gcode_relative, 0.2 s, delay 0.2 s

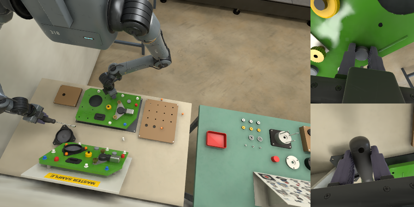R 329 -285 146, 0 0 -100, -100 4 0, 33. L 60 48 55, 0 0 -100, -71 -71 0, 26. Base. Camera 541 373 1135, -40 -2 -92, -16 99 5

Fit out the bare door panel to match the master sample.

T1 G91 G1 X0.0 Y0.0 Z0.0 A0.0 B0.0 C0.0 S1.3
T2 G91 G1 X0.0 Y0.0 Z0.0 A0.0 B0.0 C0.0 S39.3
